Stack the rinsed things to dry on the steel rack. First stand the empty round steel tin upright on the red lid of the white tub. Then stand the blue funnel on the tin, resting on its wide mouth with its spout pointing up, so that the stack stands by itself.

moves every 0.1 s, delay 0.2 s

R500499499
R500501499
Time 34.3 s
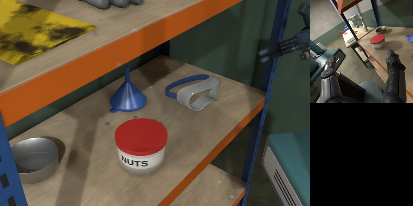C534 R575594437418519446457540581106t500437622i510562623m490562623e619536433

R500506499e500507501
R501512499e500513500
R501517499e500518499
R500522498e500522501
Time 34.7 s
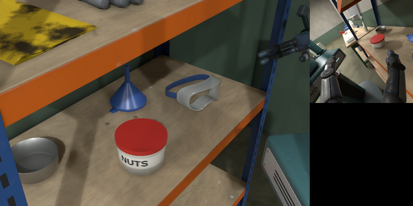C534 R575596437418519446457540581106t500437622i510562623m490562623e619538434

R500526498e500525503
R500525499e500525503
R500522499e500523501
R501521499e500521500
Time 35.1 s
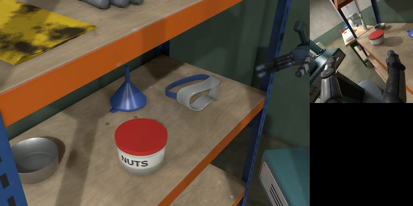C534 R575605437418519446457541581106t500437622i510562623m490562623e619547434

R501521499e500521500
R500521499e500522500
R500521499e500522500
R500520499e500521500
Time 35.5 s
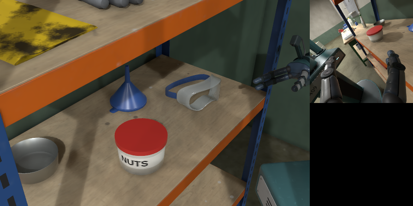C534 R575616437418519446457540581106t500437622i510562623m490562623e619556434

R500518499e500520500
R501518499e500519500
R501520499e500520501
R500519499e500520500
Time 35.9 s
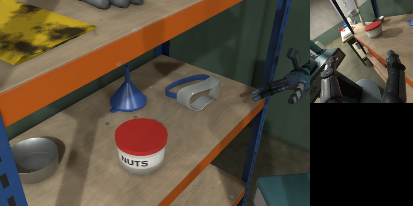C534 R575624437418519446457541581106t500437622i510562623m490562623e619565434

R500519499e500520500
R500519498e500520500
R500518499e499519500
R501514499e499517497
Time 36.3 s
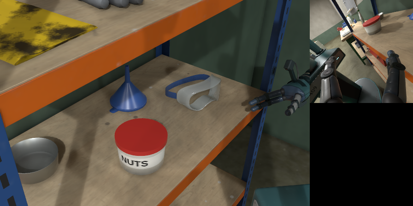C534 R575633437418519446457540581106t500437622i510562623m490562623e619574434

R501508499e500511497
hold
R500500499
hold
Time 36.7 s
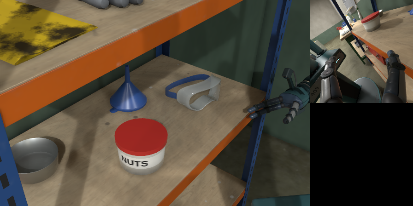C534 R575638437418519446457540581106t500437622i510562623m490562623e619581433

hold
hold
R490501495504496498500t500506500i500494500m500494500
R479502492508493495500t500512500i500488500m500488500
R471502490511490493500t500511500i500489500m500489500
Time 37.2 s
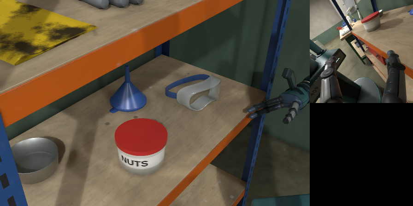C534 R575638437418519446457540581106t500437622i510562623m490562623e619581434

R467503489512489492500t500509499i500490499m500490499
R466503488513489492500t500507499i500490499m500490499
R466503489514489492500t500506500i500489500m500489500
R466503491514489493500t500506500i500488500m500488500
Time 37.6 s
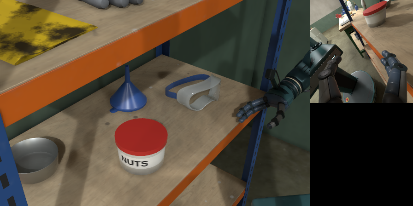C534 R564639433428534440449533579086t500449623i510549624m490549624e608576430

R464503494514489493500t500506500i500488500m500488500
R463502497514489494500t500508500i500488500m500488500
R463502500513489494500t500508500i500488500m500488500
R462502503513489494500t500509500i500488500m500488500
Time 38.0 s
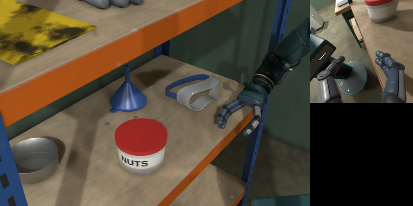C534 R549641430444554438439524576064t500457622i510536623m490536623e595572425

R461502505514489495500t500508500i500495500m500495500
R461501506514488495500t500510500i500495500m500495500
R461501508515488496500t500512500i500497500m500497500
R460502509515488496500t500502500
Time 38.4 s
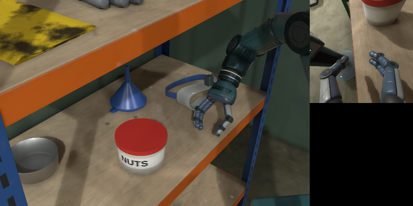C534 R532643431460571442428515568042t500467622i510523623m490523623e581572422

R460502511514489497500t500509498i500491498m500491498
R459501512514489497500t500503500i500499500m500499500
R459501512515488498500t500510498i500495499m500495499
R459501511515488499500t500501501i500503501m500503501
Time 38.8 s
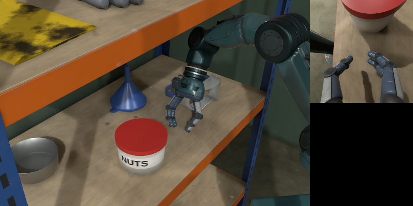C534 R515644436474584452418507556029t500475622i510519623m490519623e566577422

R460501510515489499500
R461500507516489500500t500498501
R463499503516488500500
R465498500516488501500
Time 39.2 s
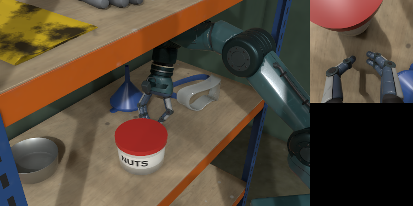C534 R497645442484593467409499542023t500480622i510518623m490518623e549586422

R466498497516489502500
R467497493515489503500
R468496489515489503500
R470495485516489504500
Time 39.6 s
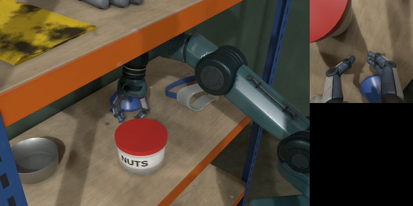C534 R481645443487598487403491524025t500480622i510519623m490519623e536593416

R472494481516489504500
R475492477515489505500
R476492473515489506500e497494478
R477491469514490508500
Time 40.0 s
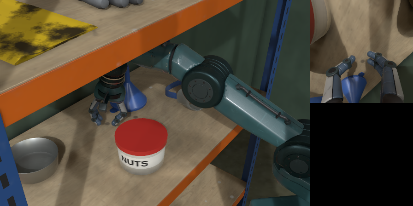C534 R467643437483598507402483505025t500480622i510519623m490519623e528594408

R479491465514490508500
R479490463514490509500
R479490463513490509500
R480490464512490510500
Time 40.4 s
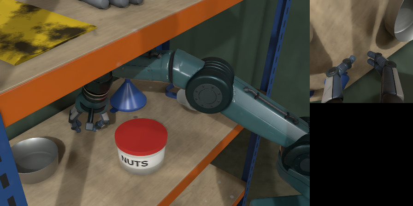C534 R456639425471593524405474485025t500480622i510519623m490519623e529590398

R481491466511491510500
R485492473509493508500
R490494481506495506500
R495497490
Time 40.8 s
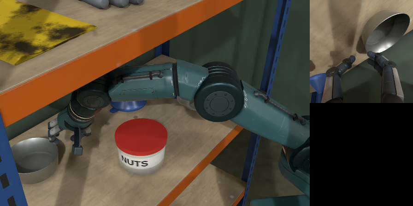C534 R446635410455582535412466466025t500480622i510519623m490519623e530588389

hold
hold
hold
hold
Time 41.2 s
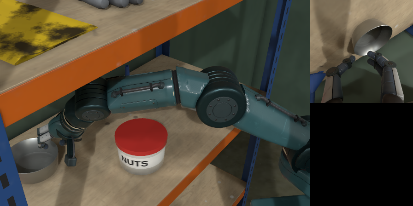C534 R443634405449577537416463460025t500480622i510519623m490519623e530589386

hold
R503499499
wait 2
R502499500
hold
R502501500t500501500i500499500m500499500
R501509502t500505499i500496499m500496499
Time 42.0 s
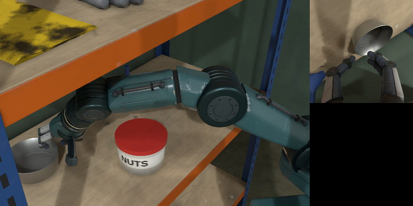C534 R443634405449578537416463460025t500480622i510519623m490519623e530588386

R501518504t500503500i500497500m500497500
R500523506t500505499i500496499m500496499
R500523506t500501500i500498500m500498500
R501518505t500503499i500497499m500497499
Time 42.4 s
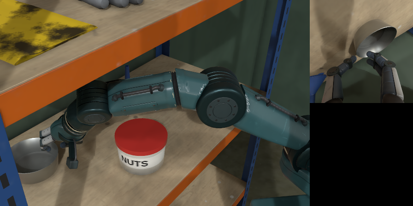C534 R443636406449578537416463460021t500482622i510518623m490518623e530590386

R502512503t500499500i500501500m500501500
R502506501t500499501i500500501m500500501
Rt500499501
R501499499
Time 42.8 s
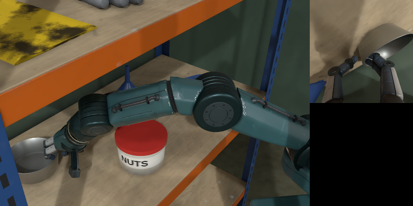C534 R443645409449578537416463461015t500485621i510515622m490515622e529593388

Rt500504500i500496500m500496500
Rt500505500i500494500m500494500
Rt500505500i500494500m500494500
Rt500505500i500494500m500494500
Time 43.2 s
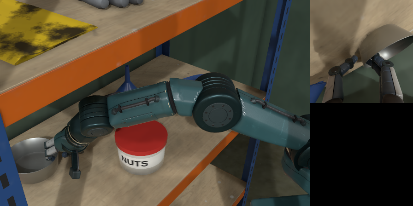C534 R443647409449578537416463460015t500485622i510515624m490515624e529593388

Rt500505500i500494500m500494500
Rt500505500i500493500m500494500
R501498499t500505500i500495499
R501493499t500508496i500493496m500493496
